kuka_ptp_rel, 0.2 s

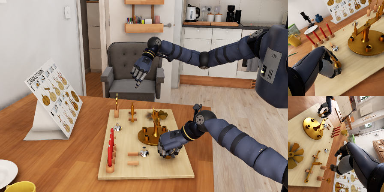R joints 53 45 -36 87 87 -71 -68, 626 -236 186, 43 3 -90, 9 99 8, 19, tips 15 23 124, 16 70 125, 7 43 75, -10 40 66, -21 39 59. L joints 25 42 -47 117 24 -62 58, 500 121 29, 5 -28 -96, -99 7 -7, 14, tips 15 -26 124, 15 -67 125, 6 -44 74, -10 -41 66, -21 -39 60. Torso joints 641. Base. Camera 582 1019 592, 1 -94 -35, -100 -1 1

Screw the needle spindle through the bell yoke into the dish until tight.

R: GRIP(18.7)
L: GRIP(9.4)
L: SET_thumb({thumb_x 0.1, thumb_y -1.6, thumb_z 0.0})
L: SET_index({index_x 0.1, index_y 3.7, index_z 0.1})
